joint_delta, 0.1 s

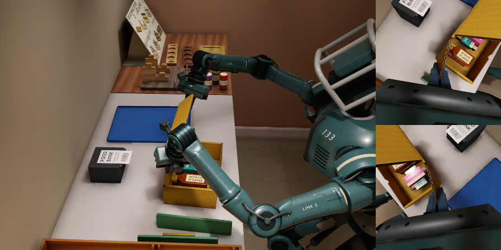R joints 95 48 -74 85 -81 82 -22, 569 -208 180, 30 38 -88, 86 -50 8, 2. L joints 78 21 -40 71 -107 101 -32, 600 117 179, 22 -43 -87, -94 -33 -8, 2. Torso joints 278. Base. Camera 492 1126 1005, 4 -84 -55, -100 -5 -1

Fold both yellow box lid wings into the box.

R506514491554464479633498 L482514500569473489627498 B500500500
